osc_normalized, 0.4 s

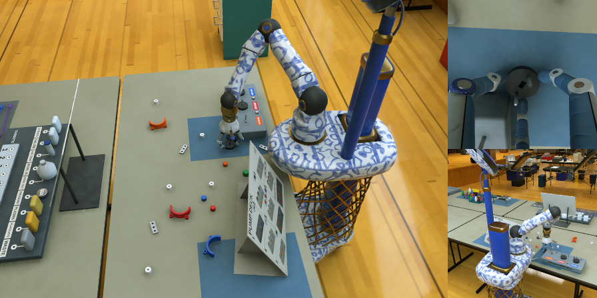R 375 -127 822, 0 0 -100, 88 -47 0, 52, tips 0 -33 147, 30 17 146, -30 17 147. Base. Camera 542 1174 2166, -7 -68 -73, -99 12 -1

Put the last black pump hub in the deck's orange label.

[0.001, 0.001, -0.048, 0.002, 0.002, 0.015, 0.52, 0.000, 0.085, -0.016, -0.098, -0.057, -0.024, 0.100, -0.056, -0.025, 0.000, 0.000, 0.000]
